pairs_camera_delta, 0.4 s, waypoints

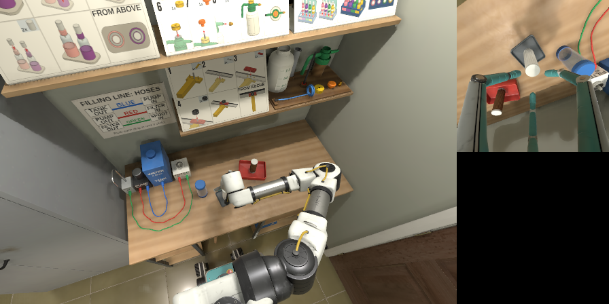R -9 182 1087, -9 23 97, -78 -63 7, 61, tips 0 -37 199, 32 19 199, -32 18 199. Camera 2018, 0 -54 -84

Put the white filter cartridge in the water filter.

position x=-4 y=+21 z=+27 rotation rx=-0.3 ry=-0.1 rz=+0.3 grip=+1 index index_x=-1 index_y=+0 index_z=+0 middle middle_x=+1 middle_y=+0 middle_z=+0
